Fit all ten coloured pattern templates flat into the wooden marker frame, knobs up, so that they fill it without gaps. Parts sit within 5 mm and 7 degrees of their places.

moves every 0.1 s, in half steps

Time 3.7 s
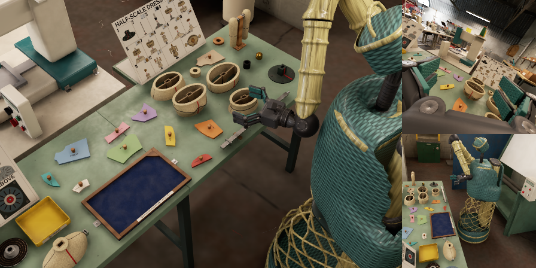C550 R530781524414507550549487586112e598684569

hold
B500500503
B500500511
B500500523
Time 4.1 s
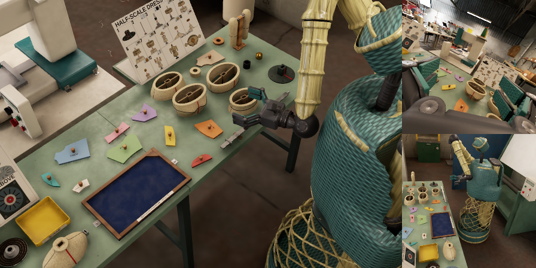C550 R529781521413507548547487587112e597684568

B500500534
R499500497 B500500544
R499500497 B500500553
B500500561
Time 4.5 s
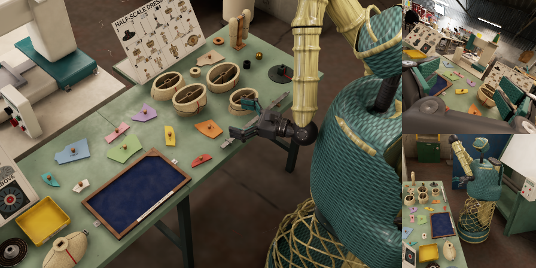C550 R524781508408507538536487592112e585684562

B500500568
B500500573
B500500577
R501500498 B500500579
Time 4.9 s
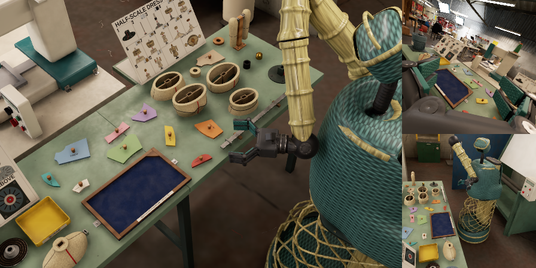C550 R519781479401507514513487598112e567684549

B500500578
B500500576
B500500573
B500500568
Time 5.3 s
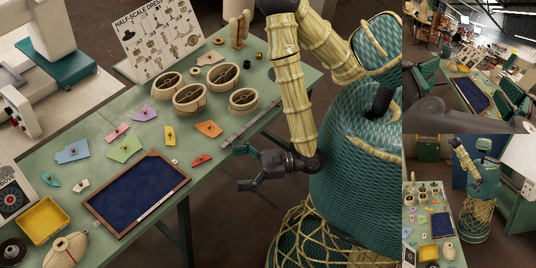C550 R521781452401507491490487599112e551684530

B500500562
B500500553
B500500544
R499498502 B500500534
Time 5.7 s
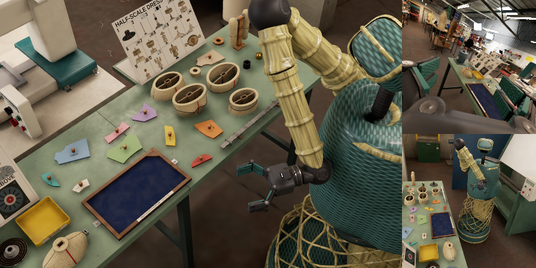C550 R526781435403507476475487596112e543684515

B500500523
R499500502 B500500512
hold
hold
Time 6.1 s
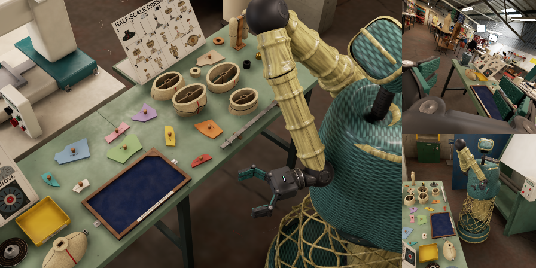C550 R527781431404507473472487595112e541684511

R497500501 B500500500
R487500507501502498500
R474500516
R448504532500504496500
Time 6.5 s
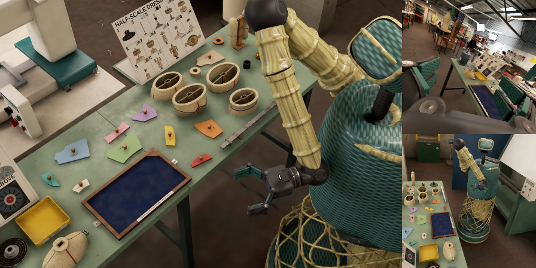C550 R523781434404509474473487595112e541684514

R422510548500508491500e484506575
R405520560499510488500e482510585
R400528561501510489500e477518585
R397536562501510489500e476526580
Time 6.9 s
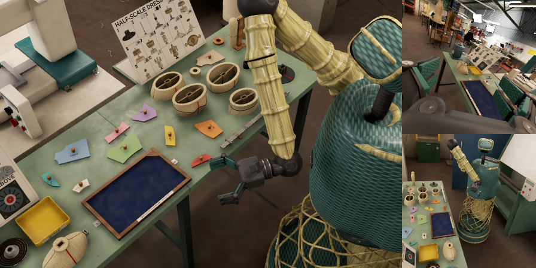C550 R502786446403516481479489597112e537687532

R396540564499510488500e476530575
R396540564499510488500e477532571
R396542564501510489500e479532568
R396542564501512489500e482534563
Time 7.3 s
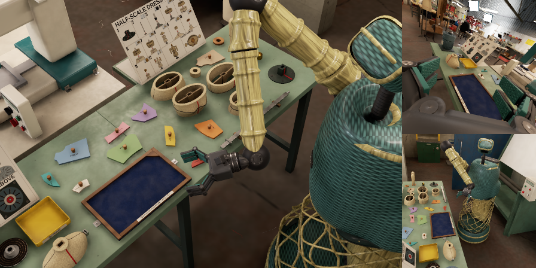C550 R479795461403523489486491599112e532693547

R396542564499512488500e484534559
R396542564499510488500e484534554
R396542564499510488500e484534550
R396540564498512490500e485536544
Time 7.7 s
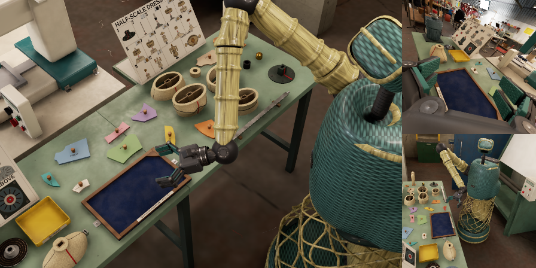C550 R456804475405531496494492600112e528701559

R397540562496512489500e486536538
R397540562496510489500e485536535
R397542562499510488500
R396542564499512488500
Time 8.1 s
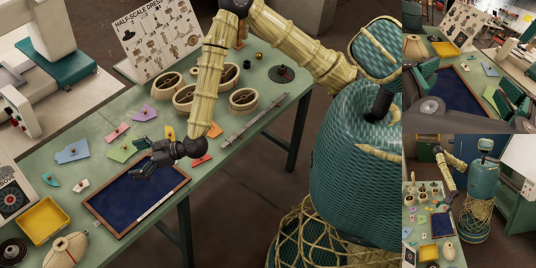C550 R434813489408539504502494600112e524710566

R397540562498512490500
R397540562496510489500e481538511
R397540562496510489500e480538503
R398540560496512489500e476542499
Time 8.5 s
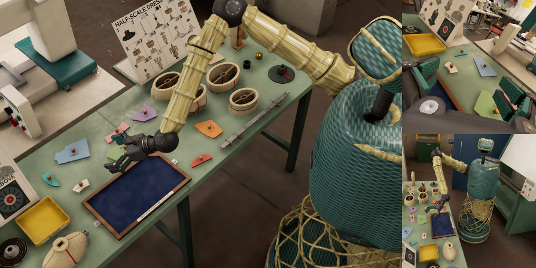C550 R411822503412546510510496599112e520719569

R398540560496512489500e474544494
R398540560496510491500e474546489
R400540561496510491500e471552486
R398540560496512489500
